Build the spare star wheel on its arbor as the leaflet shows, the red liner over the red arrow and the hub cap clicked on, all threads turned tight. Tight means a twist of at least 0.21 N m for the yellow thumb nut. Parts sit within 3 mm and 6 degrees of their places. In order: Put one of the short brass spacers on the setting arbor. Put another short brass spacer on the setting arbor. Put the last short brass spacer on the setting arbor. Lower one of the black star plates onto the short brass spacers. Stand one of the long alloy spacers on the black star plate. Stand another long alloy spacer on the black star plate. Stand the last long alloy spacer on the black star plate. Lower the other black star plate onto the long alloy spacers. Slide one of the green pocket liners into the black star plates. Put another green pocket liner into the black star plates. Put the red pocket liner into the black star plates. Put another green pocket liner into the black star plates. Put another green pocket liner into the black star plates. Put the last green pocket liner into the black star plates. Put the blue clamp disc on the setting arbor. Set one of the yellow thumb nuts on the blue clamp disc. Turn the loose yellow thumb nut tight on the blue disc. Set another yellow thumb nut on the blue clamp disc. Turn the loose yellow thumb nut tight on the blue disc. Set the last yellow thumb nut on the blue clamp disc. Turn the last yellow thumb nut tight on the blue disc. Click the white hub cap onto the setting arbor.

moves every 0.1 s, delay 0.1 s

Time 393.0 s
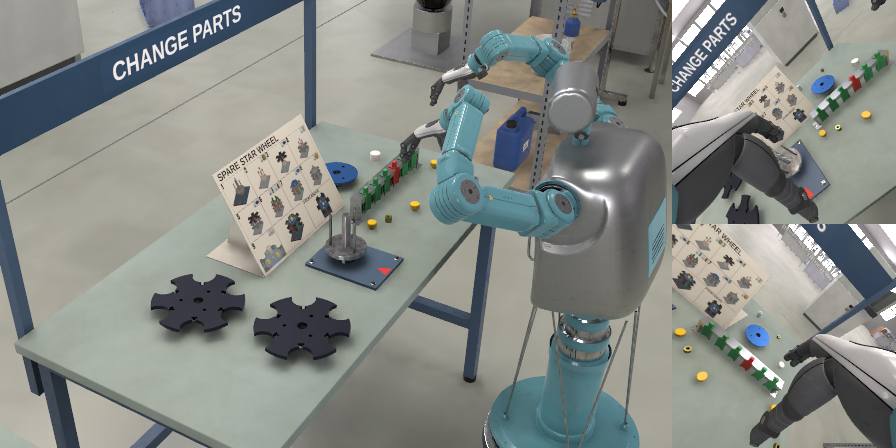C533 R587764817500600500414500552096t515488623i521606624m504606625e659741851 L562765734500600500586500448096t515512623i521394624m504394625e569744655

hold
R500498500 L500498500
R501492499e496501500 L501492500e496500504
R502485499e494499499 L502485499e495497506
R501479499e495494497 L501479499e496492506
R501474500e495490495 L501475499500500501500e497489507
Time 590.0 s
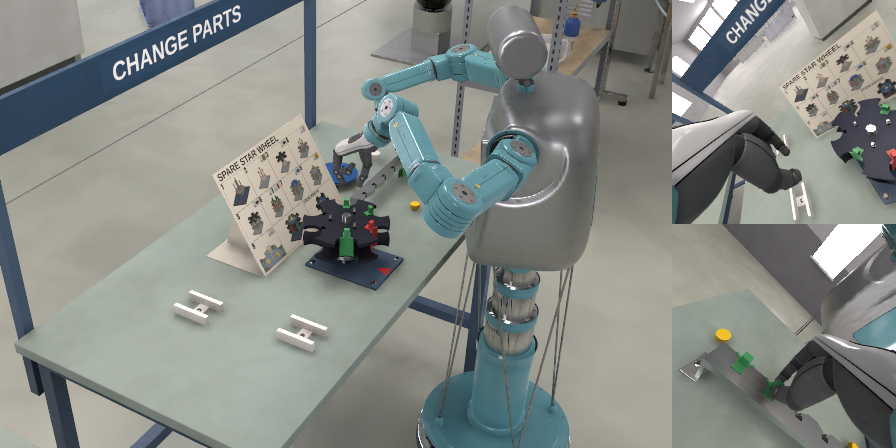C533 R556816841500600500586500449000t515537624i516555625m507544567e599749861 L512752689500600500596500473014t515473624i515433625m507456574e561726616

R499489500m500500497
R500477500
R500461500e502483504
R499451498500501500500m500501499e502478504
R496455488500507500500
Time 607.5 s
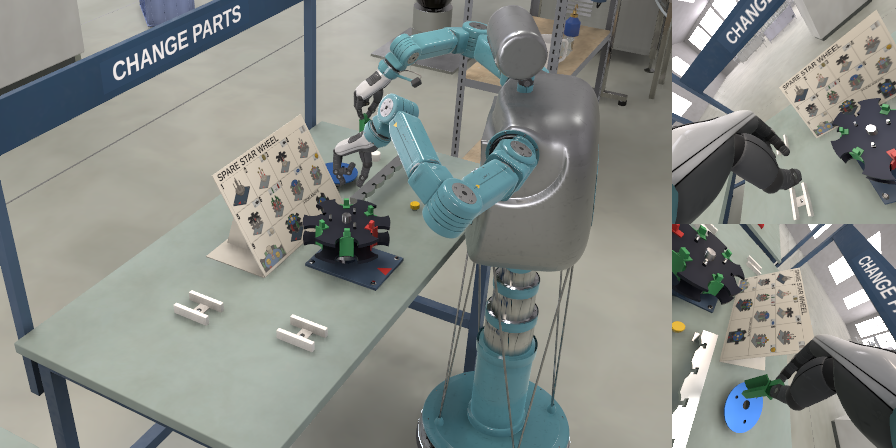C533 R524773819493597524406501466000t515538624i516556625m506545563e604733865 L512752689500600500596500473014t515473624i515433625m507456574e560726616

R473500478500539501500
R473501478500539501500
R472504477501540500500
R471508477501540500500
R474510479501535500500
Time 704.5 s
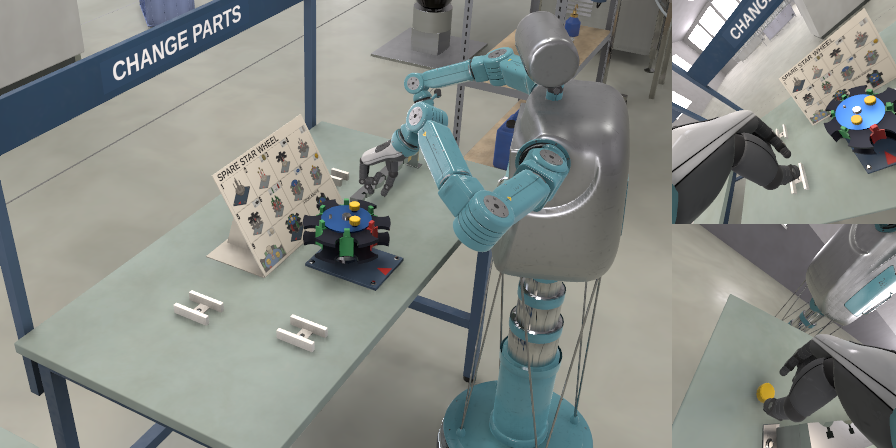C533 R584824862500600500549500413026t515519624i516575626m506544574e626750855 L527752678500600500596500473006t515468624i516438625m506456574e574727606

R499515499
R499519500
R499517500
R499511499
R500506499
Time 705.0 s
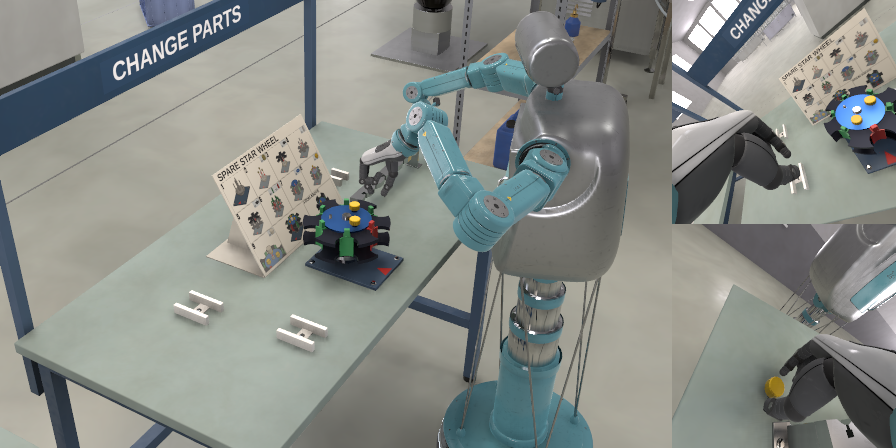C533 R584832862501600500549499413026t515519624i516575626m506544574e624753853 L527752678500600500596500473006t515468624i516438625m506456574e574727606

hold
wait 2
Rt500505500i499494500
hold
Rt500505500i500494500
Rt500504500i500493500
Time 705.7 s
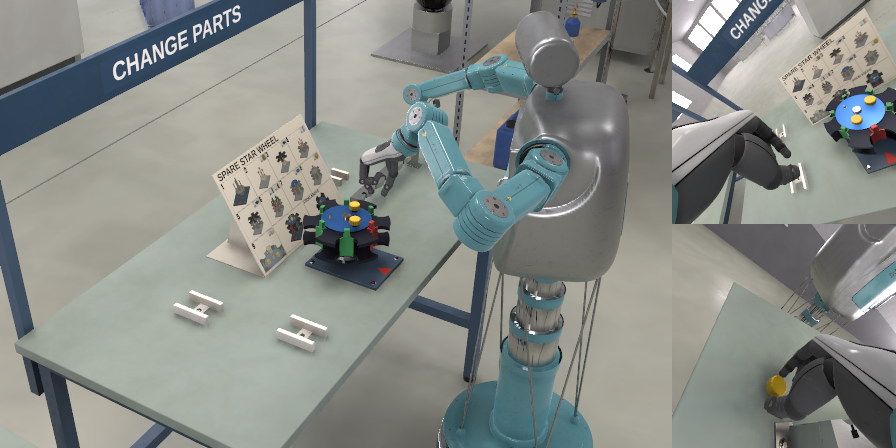C533 R584833861500600500549500413021t515522624i515571626m506544574e623754853 L527752678500600500596500473006t515468624i516438625m506456574e574727606

Rt500504500i500493500
Rt500504500i500493499
hold
Rt501512497i502487496m500500498
Rt502521494i504480493m500500497
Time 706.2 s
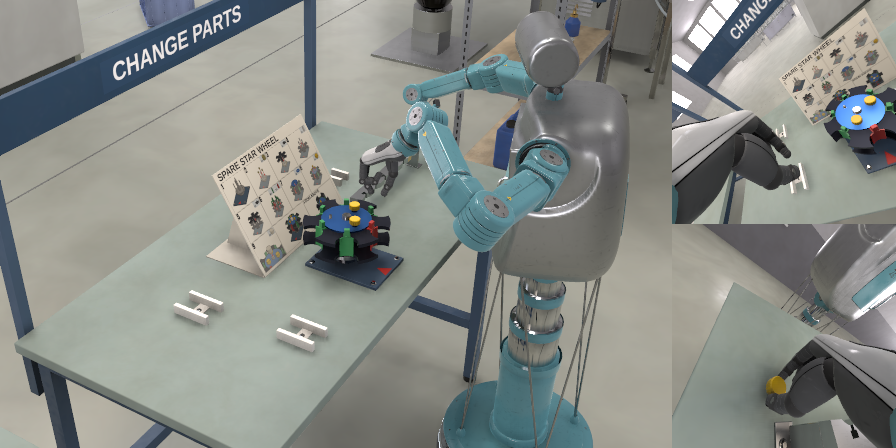C533 R584833861500600500549500413014t515525625i515564626m506544574e623754853 L527752678500600500596500473006t515468624i516438625m506456574e574727606

Rt502524492i504477491m500500497
Rt502524492i504476491m500500497
Rm500500497
Rm500500497
Rt504522493m500500497
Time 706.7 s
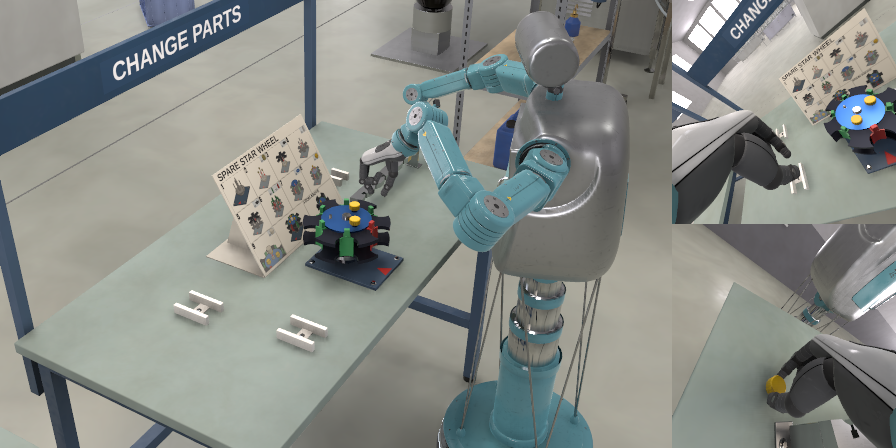C533 R584833861500600500549500413011t514528624i518563626m506544569e623754853 L527752678500600500596500473006t515468624i516438625m506456574e574727606

hold
Rt506522493m500500497
R500493500
R500481500i500476490m500500497e505487505
R495471494500504500500
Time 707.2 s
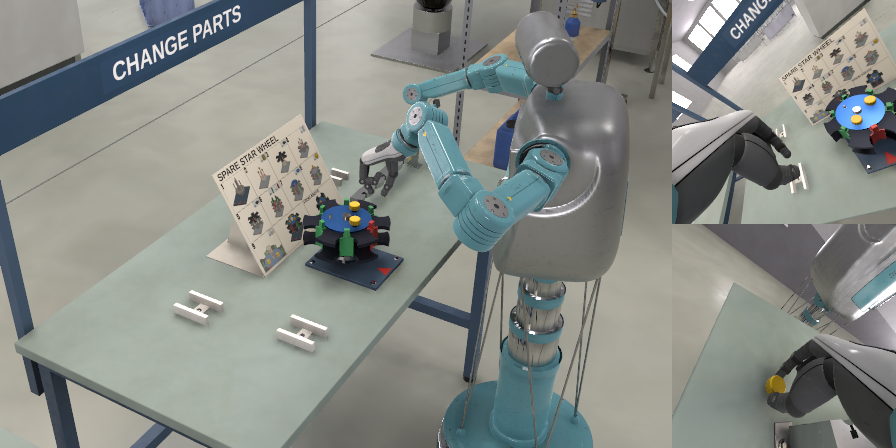C533 R584832861500600500549500413011t514527624i519563626m506544565e624754853 L527752678500600500596500473006t515468624i516438625m506456574e574727606

R487467484500510500500t506523492m500501498
R479468474500516500500
R473471467500520500500
R471474463500522500500t501523492i504477491
R470474462500523500500
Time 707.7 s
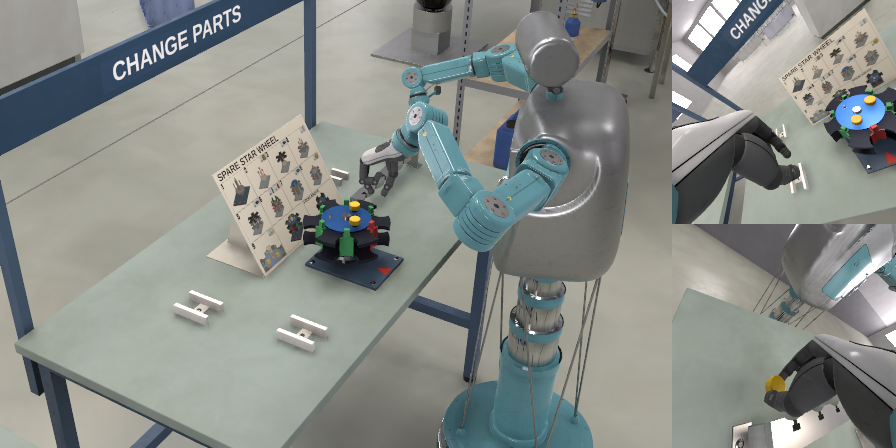C533 R576816852500600501530500405012t519527624i515563625m506545562e628746856 L527752678500600500596500473006t515468624i516438625m506456574e574727606

R470475462499523500500e501490501
R470475463499523501500e499490501
R470475463499524501500t499523492e498491500
R470475463500524500500e496491499
R470475462500523500500e492491498
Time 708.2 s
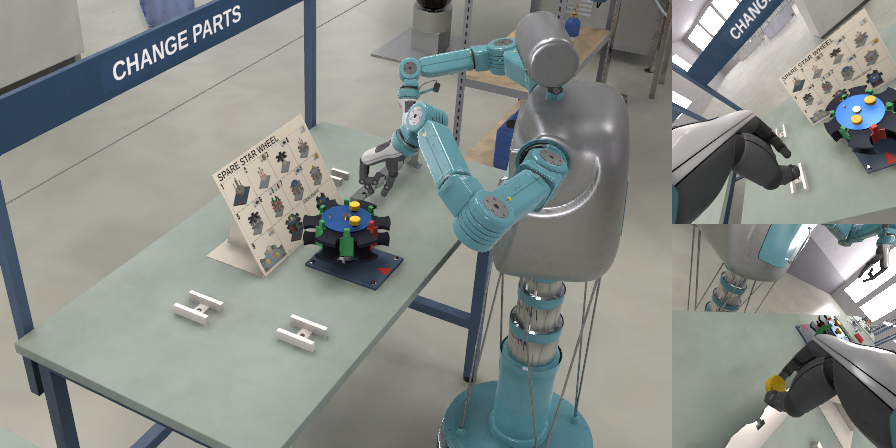C533 R559803832500600501488501401012t518527624i515563625m506545562e628742857 L527752678500600500596500473006t515468624i516438625m506456574e574727606

R470477462500521500500e487491496
R469479462499518501500e483491494
R469484460499514501500
R468490459500510500500
R466493459500506500500
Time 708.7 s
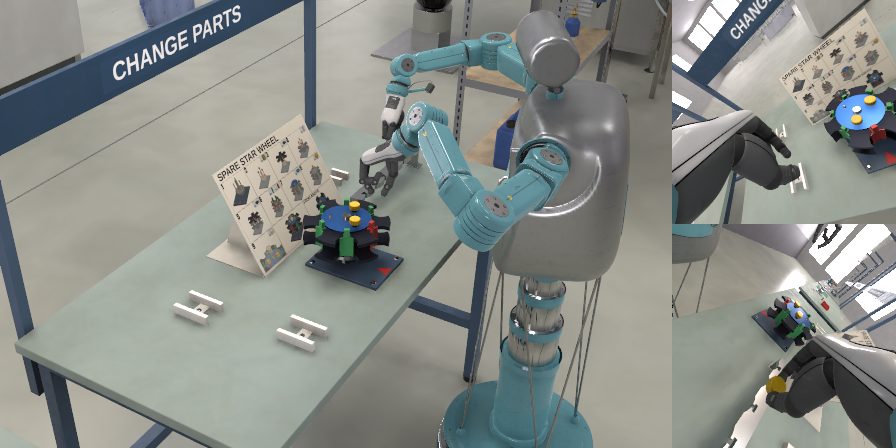C533 R543791811500600501455501411012t516527624i515563625m506545562e619737854 L527752678500600500596500473006t515468624i516438625m506456574e575727606

R470496463
R478497472500502501500e475496484
R487498483e485496490
R494499493e495498496
hold
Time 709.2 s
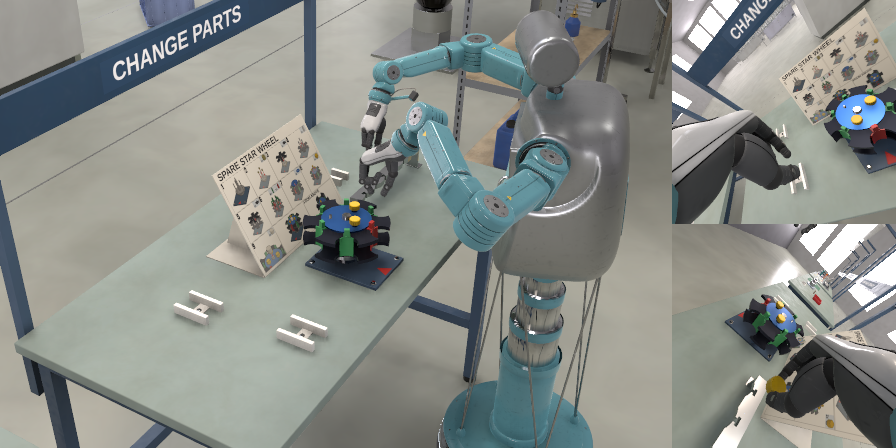C533 R529789795500600501449501414012t516527624i515563625m506545562e604735845 L527752678500600500596500473006t515468624i516438625m506456574e574727606

hold
hold
hold
B500500501
B501500508
B502499520
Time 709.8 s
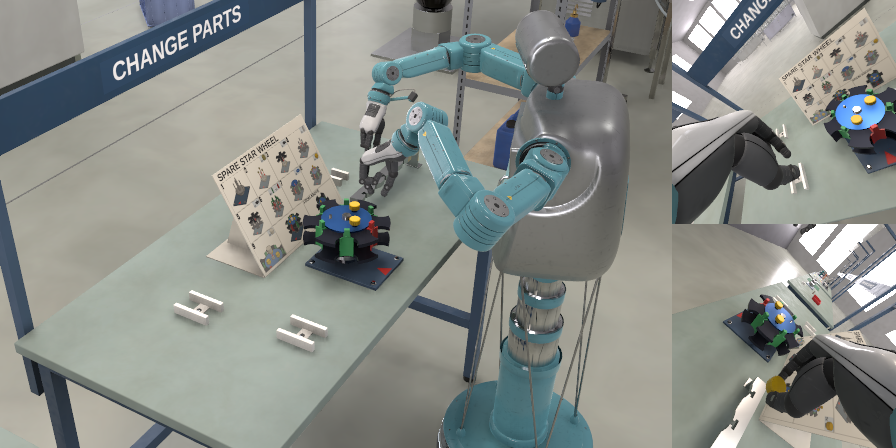C533 R529789794500600501449500414012t516527624i515563625m506545562e604735845 L527752678500600500596500474006t515468624i516438625m506456574e575726605

B504498535
B506497548
B507497558
Rt500523493i504476491 B508497565
B509497570
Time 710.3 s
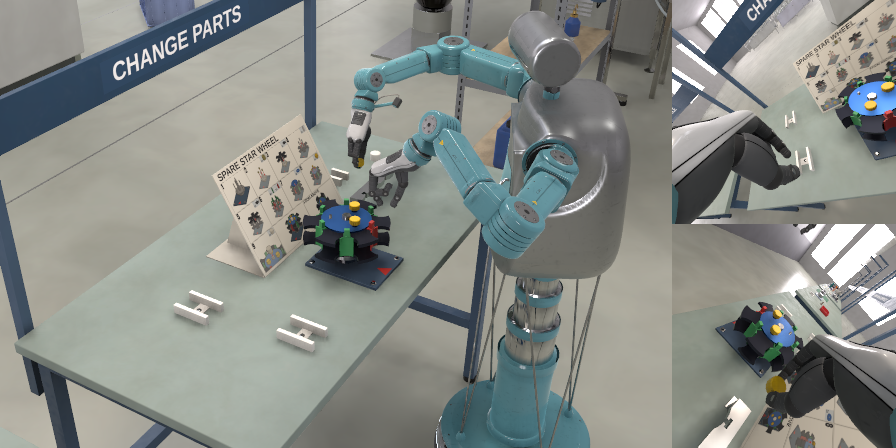C533 R518789779500600501462500407012t516527624i515563625m506545562e584735840 L533752663500600500599500488006t515468624i516438625m506456574e590726598

B509496572
B508496570
B507497565
B507498557
B506498547
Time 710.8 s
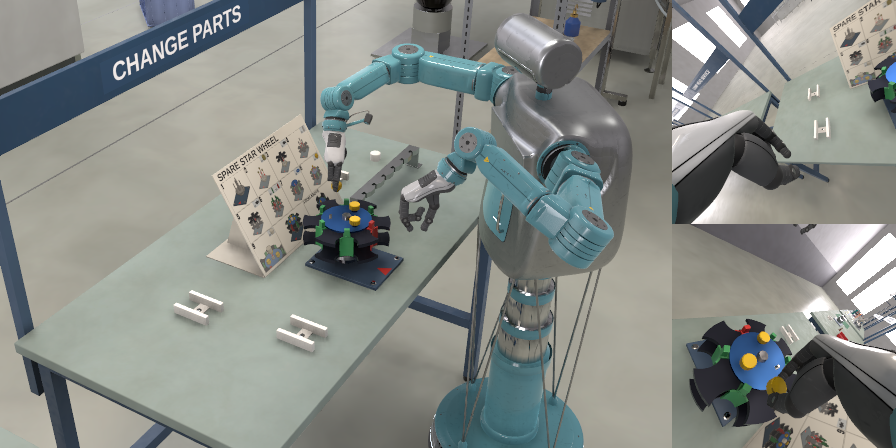C533 R503789746500600501488501401012t514527624i515562625m506545562e551735822 L548752639500600500599500514006t515468624i516438625m506456574e621726591

B504498535
B502499521
hold
Rt504524492i504477491
hold
